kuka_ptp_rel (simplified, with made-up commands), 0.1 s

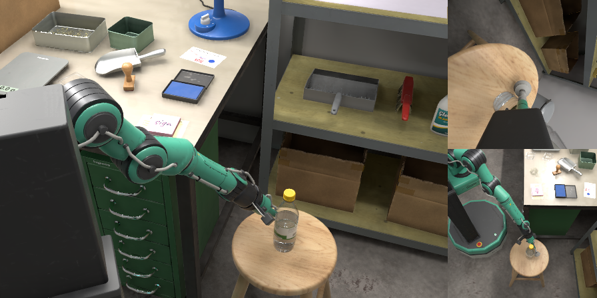R joints 70 72 65 3 -82 11 -8, 221 -607 479, 2 -63 -77, 25 -74 62, 40. Torso joints 558. Camera -623 -161 1571, 72 -22 -66, -29 -96 0

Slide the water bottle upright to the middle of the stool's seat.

PTP_REL {A1 -0.11, A2 -4.11, A3 3.30, A4 0.85, A5 -0.92, A6 -1.65, A7 -1.08}
